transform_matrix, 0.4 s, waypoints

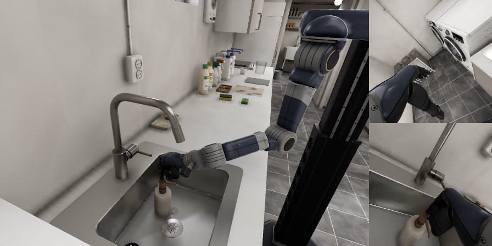R 367 -626 180, 6 -35 -94, -21 -92 33, 0, tips 21 44 81, 18 47 124, 6 44 75, -10 40 66, -23 39 60. L 457 -1 572, 0 0 -100, -100 0 0, 96, tips 15 12 123, 21 -106 124, 4 -106 125, -13 -107 122, -28 -104 102. Camera 874 -354 705, -83 -32 -46, -38 92 4
right matrix: 0.975 -0.213 0.063 0.367 -0.179 -0.921 -0.346 -0.626 0.132 0.326 -0.936 0.180; gripper: 0.000; thumb: 0.021 0.044 0.081; index: 0.018 0.047 0.124; middle: 0.006 0.044 0.075; ring: -0.010 0.040 0.066; little: -0.023 0.039 0.060
left matrix: 0.002 -1.000 -0.004 0.457 -1.000 -0.002 0.001 -0.001 -0.001 0.004 -1.000 0.572; gripper: 0.096; thumb: 0.015 0.012 0.123; index: 0.021 -0.106 0.124; middle: 0.004 -0.106 0.125; ring: -0.013 -0.107 0.122; little: -0.028 -0.104 0.102

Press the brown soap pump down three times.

right matrix: 0.974 -0.216 0.074 0.367 -0.178 -0.922 -0.344 -0.626 0.143 0.321 -0.936 0.168; index: 0.017 0.048 0.124; little: -0.022 0.039 0.060
left matrix: 0.003 -1.000 -0.003 0.458 -1.000 -0.003 0.001 -0.001 -0.001 0.003 -1.000 0.572
